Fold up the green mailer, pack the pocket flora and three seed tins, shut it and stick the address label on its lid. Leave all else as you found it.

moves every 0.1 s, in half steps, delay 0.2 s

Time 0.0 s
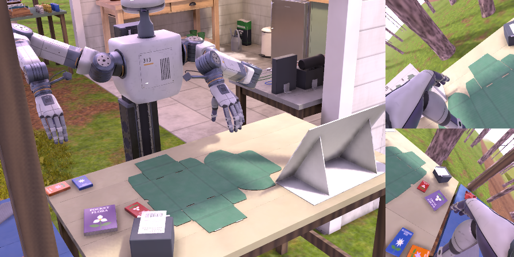C524 R373659617500600500553500415096t515488623i521606624m504606625r487607622l472604602e319594706 L516662627500600500447500585096t515512623i521394624m504394625r487393622l472396602e546645712

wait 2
R501502496
R505504488499498498500
R509508479499498496500e492526477
R511512472498498494500e489538472
R518516464498496494500e490544461
R522518459498494494500e492548453
R530520451498494494500e495558441
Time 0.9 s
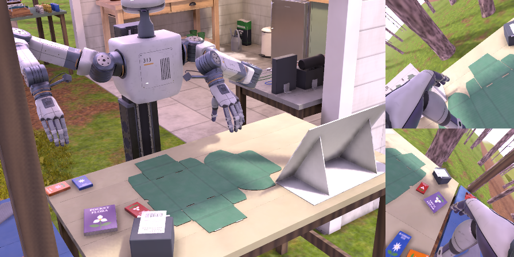C524 R375661613503600499554498416096t515488623i521606624m504606625r487607622l472604602e318599702 L516662627500600500447500585096t515512623i521394624m504394625r487393622l472396602e546645712

R539524444496494493500e500564436
R549528442498494492500e506568430
R556528438498492492500e515570424
R566526435496492493500e524572419
R580526434496492493500e535570414
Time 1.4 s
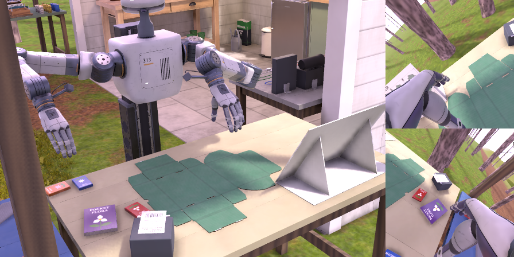C524 R383667600509600498558493419096t515488623i521606624m504606625r487607622l472604602e317614687 L516662627500600500447500585096t515512623i521394624m504394625r487393622l472396602e546645712

R591524437497492495500e547566413
R600522441497490497500e558564412
R607516443497490497500e566556414
R615512449495490497500
R623508455496490499500
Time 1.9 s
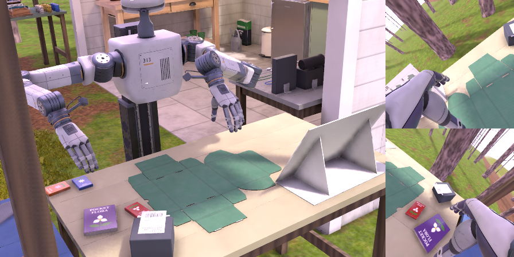C524 R404673584514599497564489424096t515488623i521606624m504606625r487607622l472604602e328632665 L516662627500600500447500585096t515512623i521394624m504394625r487393622l472396602e546645712

R625504463496490499500
R624496469494490502500
R620492477494490502500
R614490487494490502500e589508452
R608488492495492503500
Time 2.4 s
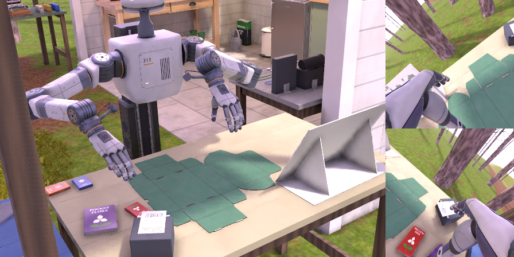C524 R435675572516599496571486431096t515488623i521606624m504606625r487607622l472604602e350643645 L516662627500600500447500585096t515512623i521394624m504394625r487393622l472396602e546645712

R598486495493492504500
R584486499495494503500
R571488502494494502500
R557490504496496501500
R544490503496496501500
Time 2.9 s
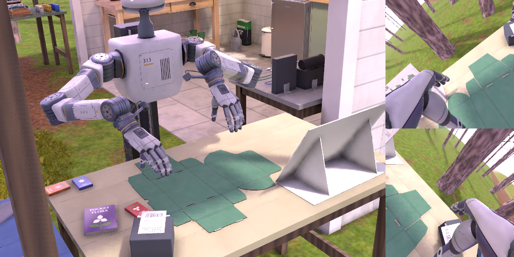C524 R461671570513599493576485437096t515488623i521606624m504606625r487607622l472604602e371644635 L516662627500600500447500585096t515512623i521394624m504394625r487393622l472396602e546645712

R528492503
hold
R502500501
hold
hold
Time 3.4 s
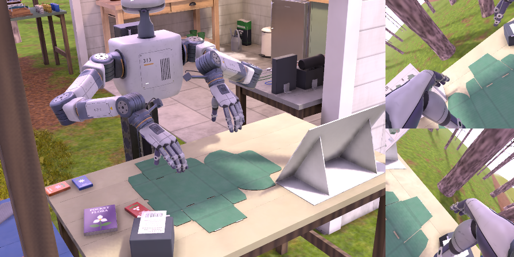C524 R471669571512599491578485439096t515488623i521606624m504606625r487607622l472604602e379643633 L516662627500600500447500585096t515512623i521394624m504394625r487393622l472396602e546645712

hold
R500496500e500494500 L500496500e500494500
R500484500e500482500 L500484500e500482500
R500466500e500466500 L500466500e500468500
R500452500e502456499 L500452500e500456500
R500442500e502450499 L500442500e499448498
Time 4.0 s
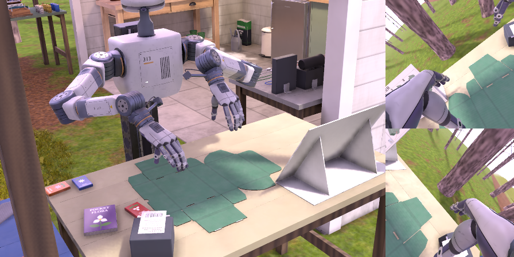C524 R471668570512599491578485439096t515488623i521606624m504606625r487607622l472604602e379642633 L516660627500600500447500585096t515512623i521394624m504394625r487393622l472396602e546643712

R500446500e502452499 L500446500e499450498
R500454500e500456500 L500454500e500456500
R500458500e500456500 L500458500e500458500
R500458500e500456500 L500460500e500458500
R500456500e500456500 L500458500e500456500
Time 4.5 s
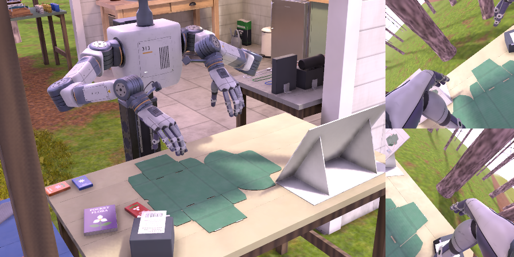C524 R471654570512599491578484439096t515488623i521606624m504606625r487607622l472604602e379630633 L516646627500600500447500585096t515512623i521394624m504394625r487393622l472396602e546631712

R500460500e500458500 L500458500e501456502
R500470500e498462501 L500468500e501462504
L500486500
hold
hold
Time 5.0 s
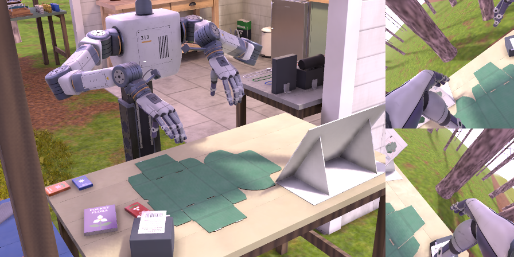C524 R471645571512599491578484439096t515488623i521606624m504606625r487607622l472604602e379619633 L516637627500600500447500585096t515512623i521394624m504394625r487393622l472396602e546620712

hold
hold
hold
Lt514491502i501494498m500497500
Lt545465498i502482491m500486497r499494498l499499499
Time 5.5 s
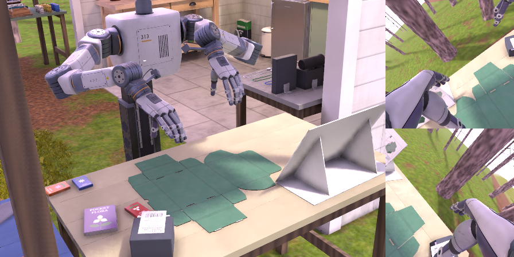C524 R471645570512599491578484439096t515488623i521606624m504606625r487607622l472604602e379619633 L516637627500600500447500585096t515512623i521394624m504394625r487393622l472396602e546620712

L500500500t559434481i504473484m500477494r498484493l497496498
Lt540415461i505470477m500466485r496469483l493489492
Lt500419454i503481484m500472484r497476485l490481483
Lt480447468m500479484r497481484l492487488
Lt482476485
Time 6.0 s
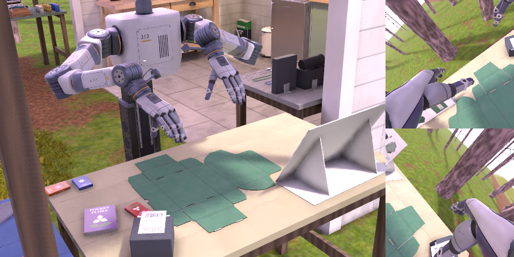C524 R471645570512599491578484439096t515488623i521606624m504606625r487607622l472604602e379619633 L516637627500600500447500585057t579435598i526364605m504362615r484368610l467389598e546620712

Lt490495500i501503503m501503502r499496496l498500500
Lt494506509i502510509m501547523r500516512l500506505
Lt490514515i502520515m501597506r504571520l505541517
Lt482519515i502524516m501599458r507601485l514575497
Lt478516510m501559439r507579447l516571462
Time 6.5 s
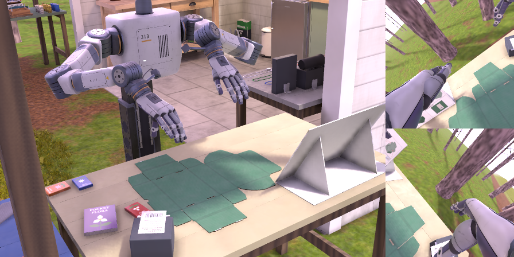C524 R471645570512599491578484439096t515488623i521606624m504606625r487607622l472604602e379619633 L516637627500600500447500585015t556402582i528366607m505379622r483368608l462385594e546620712

Lt486510504i500512506r503535446l505540453
Lt493503500m500500486l505507469
Lt499503501m500500496r500500493l503499491
Lr500499495l501499495
Rt514509502i501506498m500502500 Lt500502501r500499496
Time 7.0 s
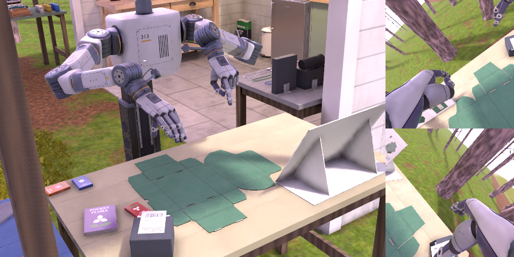C524 R471645570512599491578484439096t515488623i521606624m504606625r487607622l472604602e379619633 L516637627500600500447500585000t533420594i529390621m506460565r490464563l477463558e546620712

Rt545536498i502518491m500514497r499507498l499501499 Lt500501500
Rt559566481i504527484m500523494r498516493l497504498
Rt541585461i504530477m500535485r496530483l492511492
Rt501581454i503519483m500528484l490519483
Rt479552469i502508491m501521484r497519484l492513488
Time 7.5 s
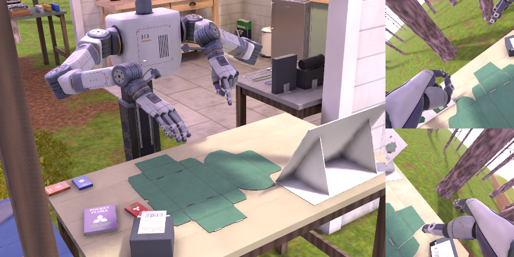C524 R471645570512599491578484439076t572535614i524627613m504625621r486619617l470605602e379619633 L516637627500600500447500585000t533422594i529390621m506460564r490463559l478463554e546620712

Rt480523488i501502497m501508492
Rt489505500i501498503m500497503r499505495l498500499
Rt494494509i502492508m500453523r501479515l500494505
Rt490486515i502479517m500404505r505425518l505459517
Rt482481515i502475517m501401457r507398481l514426496
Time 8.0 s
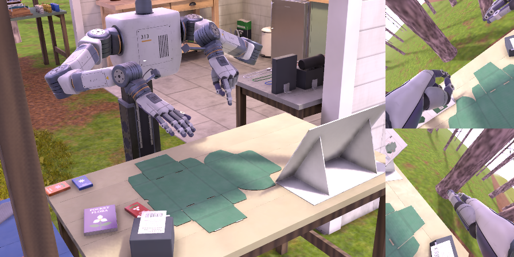C524 R471645570512599491578484439027t558601577i527640601m504647609r482643599l461619590e379619633 L516637627500600500447500585000t533422594i529390621m506460564r490463559l478463554e546620712

Rt479484509m501441438r506424444l515428462
Rt484492503i500489505r503469448l505461450
Rt493497500i500495502r501497476l505494467
Rt499497501m500501496r500500493l504501491
R500502500t501497502r500501495l501501497 L501502502
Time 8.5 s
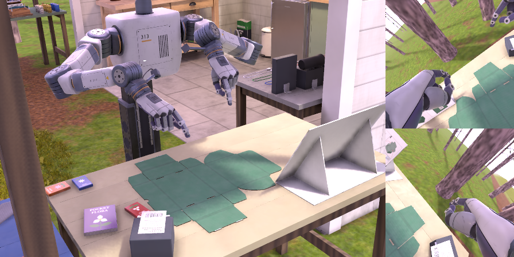C524 R471645570512599491578484439000t533581594i529612621m505539566r490536565l477535561e379619633 L516637627500600500447500585000t533422594i529390621m506460564r490463559l478463554e546620712

R500528500t500498501 L494522518500506500500
R500560500 L489546538502514499500
R500594500 L484572558504520501500
R500612500 L483586571504524501500
R501624502 L481596577505528503500
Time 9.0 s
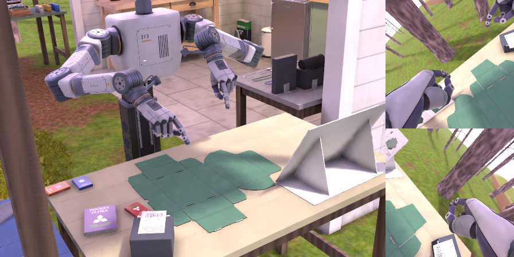C524 R471650570512599491578485439000t533578595i529610621m505540564r490537559l478537555e379621634 L515641631500600500451500587000t533422594i529390621m506460564r490463559l478463554e548623715

R500624500e503544512 L479594578505528503500e533554572
R500622500e509542512 L479594578504528501500e529548571
R500622500e514544513 L480594580504528501500e526544574
R501624502 L480596580505528503500
R500618500498500501500 L479592576505526503500
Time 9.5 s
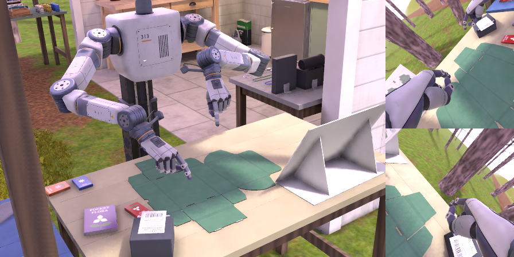C524 R471684570512599491578485439000t533578595i529610621m505540564r490537559l478537555e379632637 L509667652500600504475496597000t533422594i529390621m506460564r490463559l478463554e557638732

R498604501 L479596578506526500500
R500578500 L479594578504528501500
R500544500 L479594578504528501500
L479592578504526501500e508518568
L482576565504522501500
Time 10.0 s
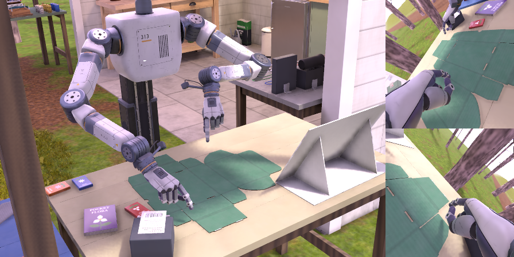C524 R471709570512599490578485440000t533578595i529610621m505540564r490537559l478537555e385644640 L504691672501600508499492600000t533422594i529390621m506460564r490463559l478463554e561648751

L487560551502518501500
L493534527502510501500
hold
L500502500
hold
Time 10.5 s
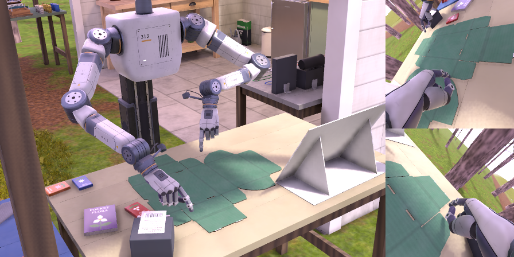C524 R471710571512599490578484440000t533578595i529610621m505540564r490537559l478537555e386645641 L501706685502599510514490599000t533422594i529390621m506460564r490463559l478463554e562652764

R500502500 L500502500
R500518500 L502518499
R502540499 L501540498
R501552498 L499552498
R499550498 L499548498
R500530500 L500530500
